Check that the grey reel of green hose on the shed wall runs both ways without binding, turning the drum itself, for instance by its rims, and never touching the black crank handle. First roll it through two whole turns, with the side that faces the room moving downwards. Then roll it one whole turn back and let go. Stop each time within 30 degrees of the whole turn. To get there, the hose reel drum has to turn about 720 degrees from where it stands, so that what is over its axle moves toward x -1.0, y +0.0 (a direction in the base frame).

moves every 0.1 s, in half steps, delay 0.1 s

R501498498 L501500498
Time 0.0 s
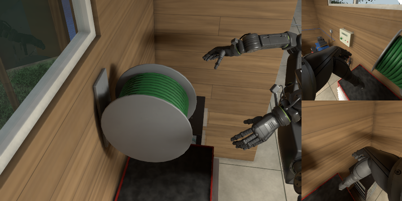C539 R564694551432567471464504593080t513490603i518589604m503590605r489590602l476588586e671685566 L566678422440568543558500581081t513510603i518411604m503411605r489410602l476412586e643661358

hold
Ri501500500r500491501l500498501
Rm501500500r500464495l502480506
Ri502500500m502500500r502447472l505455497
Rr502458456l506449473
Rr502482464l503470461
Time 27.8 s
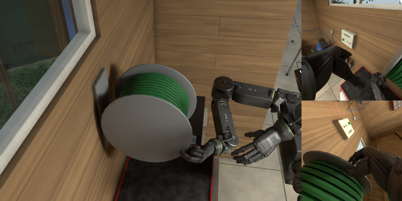C539 R522719439408463516482501402013t513526604i520552605m505552605r492534555l482533550e577716528 L562678408440568543558500581081t513510603i518411604m503411605r489410602l476412586e645669348

R477544506507500525500t500504500i500496500m500495500
R487522506504500514500i500495500m500495500
R497506503t500504500i500495500m500495500
R506492500499500498500t501500500i500497500m500499500
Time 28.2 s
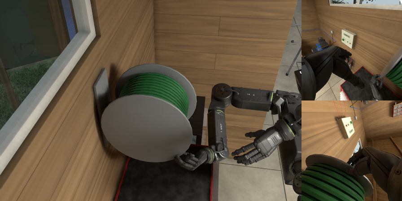C539 R518727440414450514483502402006t512529604i520548606m505547606r492534555l482533550e576725527 L563677407440568543558500581081t513510603i518411604m503411605r489410602l476412586e645670349

R516480500497500490500t501512496i498495498m499495497r500500499l500500499
R531456498494500479500t503524489i497490495m499489493r500500497l500500498
R546430494494500469500t504531483i497486492m499486491
R554394492490500455500t504529484i497486493l500500498e510406506
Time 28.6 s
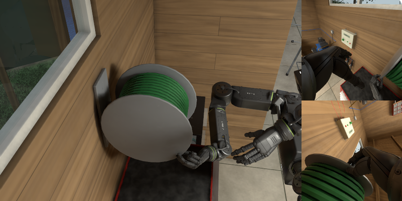C539 R520723440411457515483502402002t513531604i520546605m505546605r492534553l482533549e577723527 L562677408440568543558500581081t513510603i518411604m503411605r489410602l476412586e645670349

R552364492489500443500t503529485m499485492r500500498l501500498e519374503
R536340496487500435500r500500498e531356500
R513332501486500433500r500500498l500500498e541360497
R485332504486500431500e546370487
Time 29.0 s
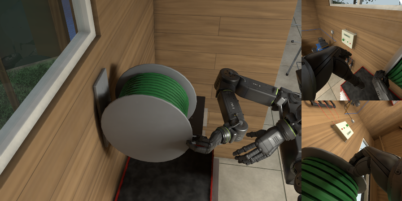C539 R528702438402489517482501402002t512532603i517546605m504546605r492534551l483533547e579705528 L564677407440567543558500581081t513510603i518411604m503411605r489410602l476412586e645669349

R459336511484500432500i499485494r500500498l500500498
R432344516484500432500
R412358520482498434500t503522490i502487494m500488493
R406386521484498442500t501507498i503494498m500496498r500500501
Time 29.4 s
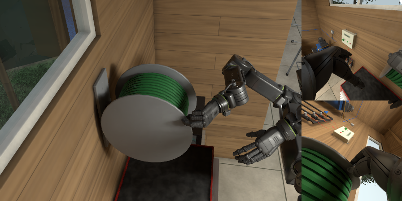C539 R521677439406530518481501402002t512532603i514546605m504547606r492534549l482533545e586685523 L564677407440567543558500581081t513510603i518411604m503411605r489410602l476412586e645669349

R412416520485498452500t500499500i501501500m500501500l500500501
R432448516489498466500i499502500e507476403
R456470512492498479500t500499500i499502500m500502500e509482427
R488488508496500495500t501499500i499503500m500503500e503490474
